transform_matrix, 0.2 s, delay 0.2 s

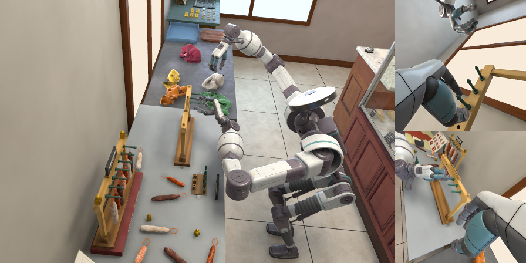R 657 -454 344, 0 0 -100, 70 72 0, 37, tips 22 29 153, 30 87 155, 6 86 154. L 764 -141 262, 99 -11 3, 9 63 -77, 19, tips 21 -28 153, 23 -82 155, 9 -54 90. Base. Camera 758 1468 1332, 0 -78 -62, -100 -6 8
right matrix: -0.718 0.696 -0.002 0.657 0.696 0.718 0.001 -0.454 0.002 -0.001 -1.000 0.344; gripper: 0.037; thumb: 0.022 0.029 0.153; index: 0.030 0.087 0.155; middle: 0.006 0.086 0.154
left matrix: -0.069 0.094 0.993 0.764 -0.765 0.635 -0.113 -0.141 -0.641 -0.767 0.028 0.262; gripper: 0.019; thumb: 0.021 -0.028 0.153; index: 0.023 -0.082 0.155; middle: 0.009 -0.054 0.090
base: 0.000 0.000 0.000

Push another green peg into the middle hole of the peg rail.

right matrix: -0.718 0.696 -0.002 0.657 0.696 0.718 0.000 -0.454 0.001 -0.001 -1.000 0.345
left matrix: -0.120 0.001 0.993 0.732 -0.751 0.654 -0.092 -0.125 -0.650 -0.756 -0.078 0.278; gripper: 0.013; thumb: 0.021 -0.034 0.153; index: 0.023 -0.081 0.155; middle: 0.009 -0.054 0.093
